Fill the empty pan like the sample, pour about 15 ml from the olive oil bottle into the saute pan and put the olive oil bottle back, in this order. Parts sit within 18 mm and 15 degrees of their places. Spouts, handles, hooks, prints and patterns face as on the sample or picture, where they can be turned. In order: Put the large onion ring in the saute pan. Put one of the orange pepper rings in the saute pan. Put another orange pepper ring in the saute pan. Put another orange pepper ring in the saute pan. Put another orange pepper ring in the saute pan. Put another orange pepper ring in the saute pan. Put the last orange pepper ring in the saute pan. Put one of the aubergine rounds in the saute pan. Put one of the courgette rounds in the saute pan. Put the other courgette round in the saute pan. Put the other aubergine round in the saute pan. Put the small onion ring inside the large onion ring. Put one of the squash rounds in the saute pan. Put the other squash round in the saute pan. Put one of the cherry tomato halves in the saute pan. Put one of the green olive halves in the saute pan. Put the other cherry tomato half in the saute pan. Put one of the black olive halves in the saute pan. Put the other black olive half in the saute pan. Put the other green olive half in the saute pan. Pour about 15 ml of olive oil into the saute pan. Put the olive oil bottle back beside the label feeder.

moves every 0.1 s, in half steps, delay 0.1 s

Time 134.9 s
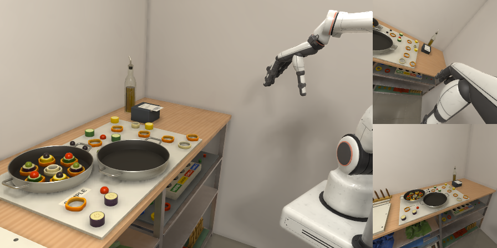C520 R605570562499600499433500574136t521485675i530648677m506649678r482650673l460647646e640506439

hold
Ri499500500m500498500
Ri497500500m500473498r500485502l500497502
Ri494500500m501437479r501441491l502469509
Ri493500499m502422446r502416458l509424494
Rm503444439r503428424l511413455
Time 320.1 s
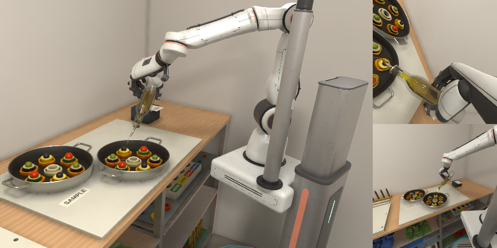C520 R468590566512585552402500522054t522529676i530604678m506604678r483604672l461601655e593503534

hold
R503496500499500501500
hold
R503494500
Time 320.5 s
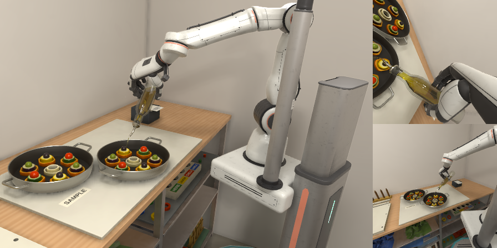C520 R468590565512585552402500522054t522529676i530604678m506604678r483604672l461601655e593503534

hold
hold
hold
hold
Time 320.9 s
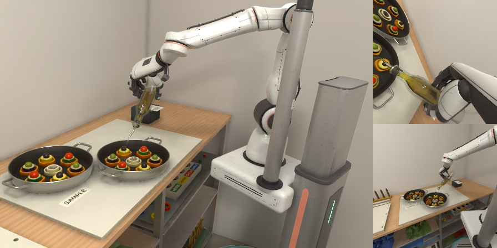C520 R468590565512585552402500522054t522529676i530604678m506604678r483604672l461601655e593503534

hold
R504496501
hold
hold
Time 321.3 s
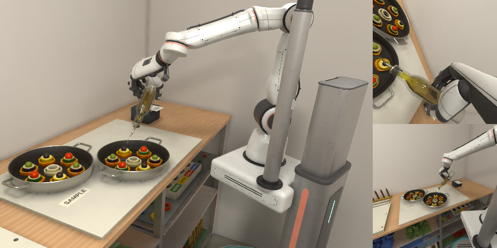C520 R468590566512585552402500522054t522529676i530604678m506604678r483604672l461601655e593503534

hold
R504502507494500500500
R504510516487500501500
R507518530477500506500
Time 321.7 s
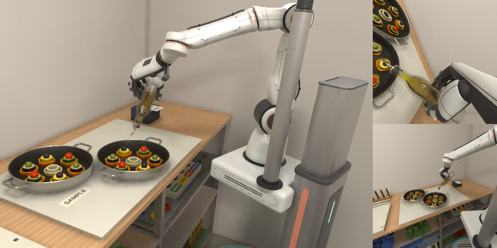C520 R469591566512586549402501522054t522529676i530604678m506604678r483604672l461601655e594503534

R507524535469500509500
R507526535466500509500
R504528530468500510500
R500524523468500510500
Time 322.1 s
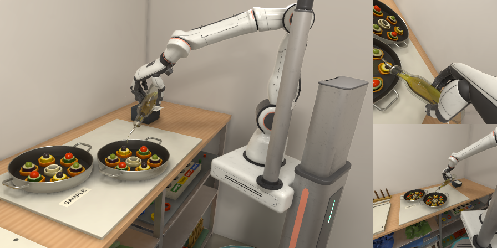C520 R469598572507595529402501522054t522529676i530604678m506604678r483604672l461601655e595503533

R497518517469502509500
R497512514469502509500
R500510511469500509500
R501510510469500509500
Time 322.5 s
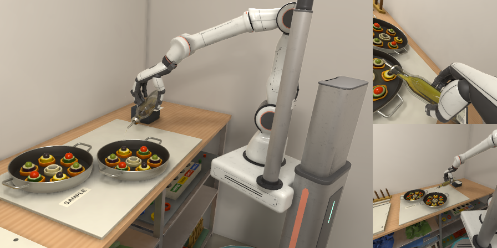C520 R468604574502600506402501522054t522529676i530604678m506605678r483604672l461601655e591503533

R500506508466502509500m500487496r500496500
R500502511463502509500
R497498520462500510500
R493496533463502511500r500494499
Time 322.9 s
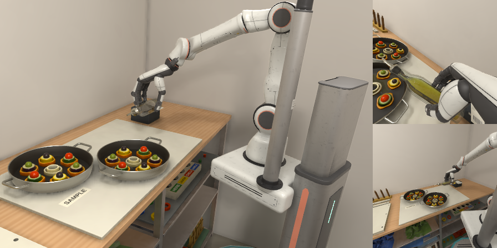C520 R467605575496598479402500522054t521529676i530604678m506605678r483604673l461601655e586503536

R487492552468510513500
R483488571472516517500
R482486586475518520500
R479484595475520520500
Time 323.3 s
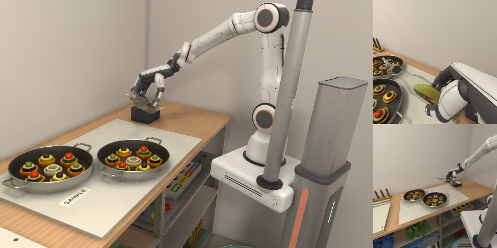C520 R462604587482589458405495529054t521529676i530604678m505605678r482604673l461601655e577505545

R478482599475522520500
R476480600475522520500
R478480599477520520500
R478480596477520520500
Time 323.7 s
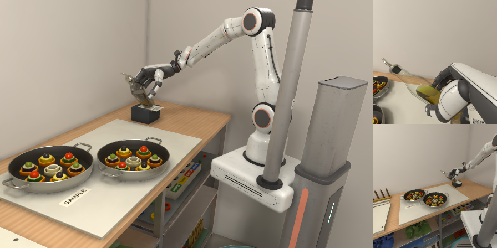C520 R455600608463575445411489545054t520529676i530604678m505605678r482604673l461601655e569509559

R476482598475522520500
R476484595475522520500
R475486596476522521500
R473488598476522521500
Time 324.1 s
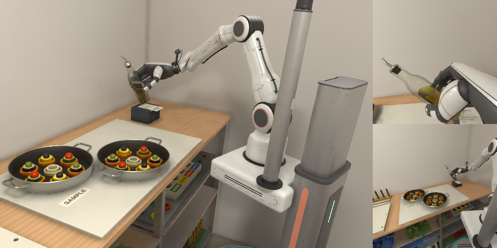C520 R449596630445557439421487560054t520529676i530604678m505605678r482604673l461601655e563517574

R472494596475522520500
R472502593475522520500
R472512591475522520500
R472522591473522521500
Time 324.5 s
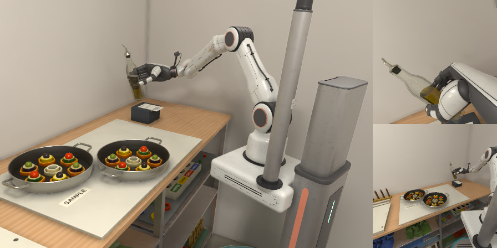C520 R441595651429536440433489573054t520529676i530604678m505605678r482604673l461601655e558528588

R473540584476522521500
R478558571476522521500
R483578554473522521500
R487584535473522518500
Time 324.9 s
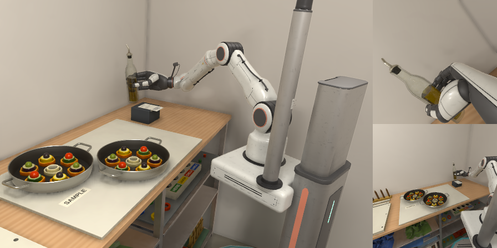C520 R435605670417513446445494583054t520529676i530604678m505605678r482604673l461601655e552546600

R490568516482516513500t504541488
R493546501490510507500
R497526494
R500514494497502500500
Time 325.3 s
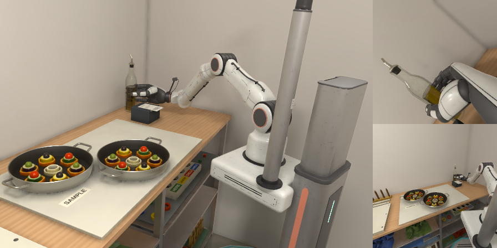C520 R434618675412500453453499588054t520529676i529604678m505605678r482604673l461601655e548558605

R500506497
R500504497
hold
hold
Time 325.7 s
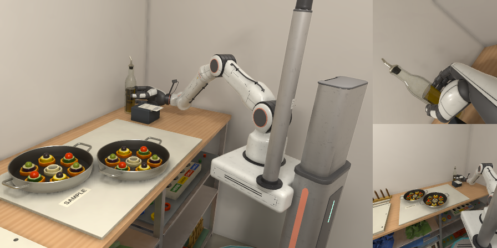C520 R433621674411499454454500589054t520529676i530604678m505605678r482604673l461601655e547560606

R504500499t503529493i500484497m500490497r501496499
Rt501509498i500495499m500497499r500499500
Rt500499500i500501500m500501500r500501500l500501500
Rt499499500i500501500m500502500r500502500l500502500
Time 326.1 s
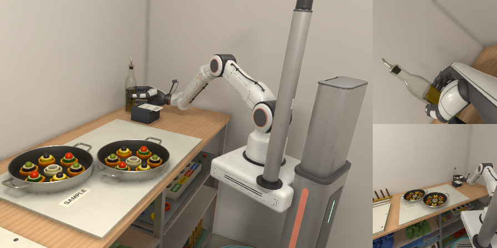C520 R434621674411500454454500589055t521528676i530605678m505605678r482604673l461601655e547560606

Rt499499500i500502500m500502500r500502500l500503500
Rt500499500i500502500m500502500r500503500l500503500
Rt500494500i500506500m500505500r500506500l500508500
R503498500t501488500i500510500m500510500r500510500l501512500
